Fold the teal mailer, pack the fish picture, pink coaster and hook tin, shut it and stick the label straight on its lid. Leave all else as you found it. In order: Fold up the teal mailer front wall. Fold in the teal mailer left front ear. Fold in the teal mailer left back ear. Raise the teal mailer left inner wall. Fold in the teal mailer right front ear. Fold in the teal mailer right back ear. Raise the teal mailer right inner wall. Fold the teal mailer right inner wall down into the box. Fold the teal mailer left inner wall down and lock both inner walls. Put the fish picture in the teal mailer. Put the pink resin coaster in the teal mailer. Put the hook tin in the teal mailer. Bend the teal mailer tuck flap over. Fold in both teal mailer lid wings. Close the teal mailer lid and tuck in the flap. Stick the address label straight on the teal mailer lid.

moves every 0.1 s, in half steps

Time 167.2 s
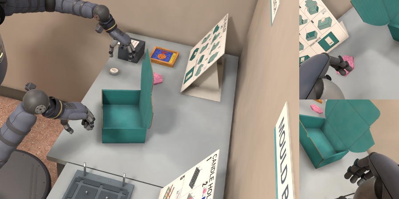C538 R463713484515598511579482559034t515522624i521571625m504571626r487571621l473574609e393730442 L492731629500600500401500510074t515498624i524409625m506409625r490459566l478461560e401694675

L539502586501436501500
L539502583500436500500
L539500583501434499500
L538498584501434499500
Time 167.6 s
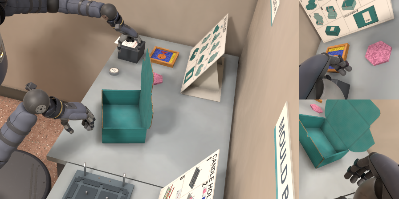C538 R464714484514598510579482559034t515522624i521571625m504571626r487571621l473574609e393730442 L501731647500600500407500463074t515498624i524409625m506409625r490459566l478461560e404694673

L538498582501436499500e534488478
L539500583500436500500
L538500584501436501500
L536500583501436501500
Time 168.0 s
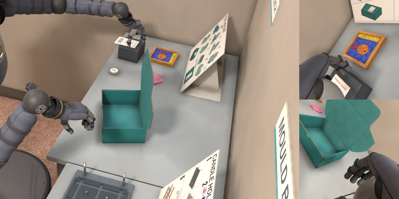C538 R464714484514598510579482559034t515522624i521571625m504571626r487571621l473574609e393730442 L509731665499600499434499425074t515498624i524409625m506409625r490459566l478461560e412692667

L538498579501438499500
L537500574501442499500
L523500549503460500500
L509498519
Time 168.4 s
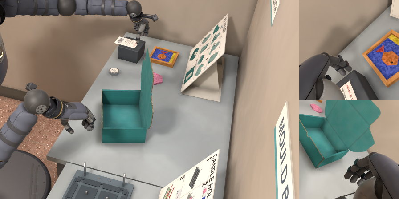C538 R464714484514598510579483559034t515522624i521571625m504571626r487571621l473574609e393730442 L515731678499600500464500407074t515498624i524409625m506409625r490459566l478461560e424688655

hold
hold
hold
hold
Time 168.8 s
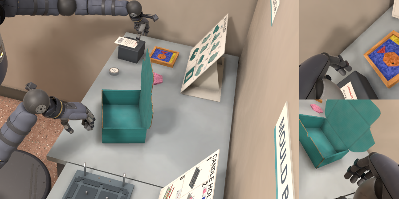C538 R464714484514598510579482559034t515522624i521571625m504571626r487571621l473574609e393730442 L515731678500600501464500407074t515498624i524409625m506409625r490459566l478461560e424687655

hold
R501498499
hold
hold
hold
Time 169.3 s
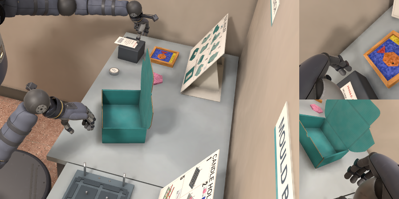C538 R464713484514598510579482559034t515522624i521571625m504571626r487571621l473574609e393730442 L515731678500600501464500407074t515498624i524409625m506409625r490459566l478461560e424687655

B503500500
B513500500
B528500500
B542500500
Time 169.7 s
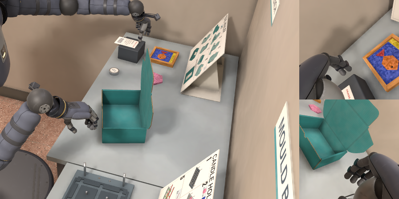C538 R468713485515598510579482559034t515522624i521571625m504571626r487571621l473574609e399730443 L519730679500600501464501407074t515498624i524409625m506409625r490459566l478461560e430687656

L510510502499500501500 B552500500
B554500500
L500500500 B550500499
B539500499
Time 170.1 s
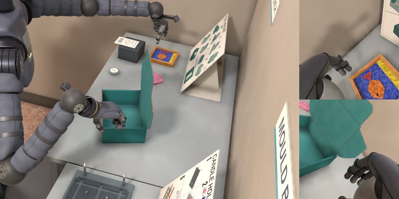C538 R492714489514598510579483559034t515522624i521571625m504571626r487571621l473574609e420730447 L542732683499600500464500407074t515498624i524409625m506409625r490459566l478461560e451687660

B524500500
hold
hold
hold
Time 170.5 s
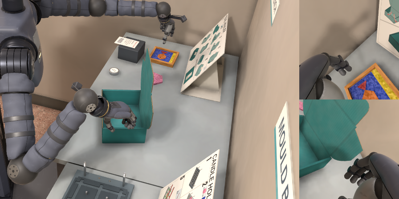C538 R497714490514598510579483559034t515522624i521571625m504571626r487571621l473574609e426730448 L548731684499600500464500407074t515498624i524409625m506409625r490459566l478461560e457687661

hold
hold
hold
hold
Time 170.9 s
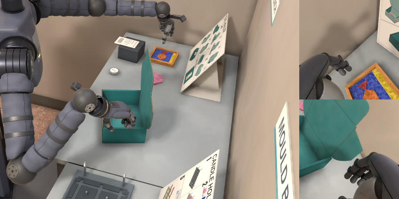C538 R497714490514598510579483559034t515522624i521571625m504571626r487571621l473574609e426730448 L548731684500600500464500407074t515498624i524409625m506409625r490459566l478461560e457687661

hold
hold
hold
L501538501500496500500
